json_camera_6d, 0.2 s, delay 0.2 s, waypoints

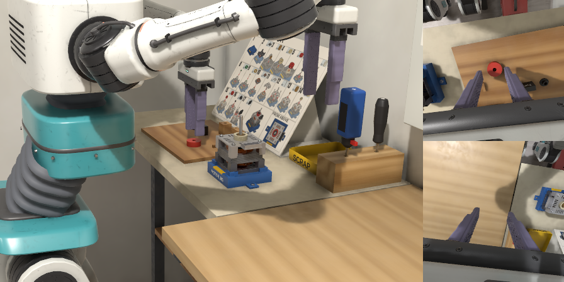R 204 -90 1265, -2 95 32, -41 -30 86, 64. L -43 -34 1747, -2 95 31, -42 -29 86, 50. Base. Camera 575, 2 -95 -31
{"right": {"position": [0.204, -0.090, 1.265], "rotation": [-0.910, 0.112, -0.400, -0.415, -0.296, 0.860], "gripper": 0.064}, "left": {"position": [-0.043, -0.034, 1.747], "rotation": [-0.907, 0.110, -0.407, -0.421, -0.292, 0.859], "gripper": 0.050}, "base": [0.000, 0.000, 0.000]}

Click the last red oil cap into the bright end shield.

{"right": {"position": [0.204, -0.090, 1.265], "rotation": [-0.910, 0.113, -0.400, -0.415, -0.295, 0.861], "gripper": 0.064}, "left": {"position": [-0.044, -0.028, 1.751], "rotation": [-0.902, 0.120, -0.415, -0.431, -0.293, 0.853], "gripper": 0.050}, "base": [0.000, 0.000, 0.000]}
